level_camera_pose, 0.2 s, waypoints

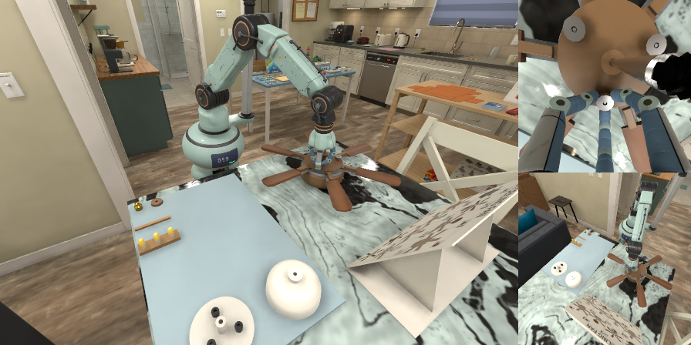R 227 473 742, 8 99 13, 65 5 -76, 20, tips 0 -18 147, 17 8 147, -15 9 145. Base. Camera 574, 0 57 82, 100 0 0
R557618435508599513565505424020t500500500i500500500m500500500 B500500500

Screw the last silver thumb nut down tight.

R557618435508599513523511403006t500509495i488496494m508493496
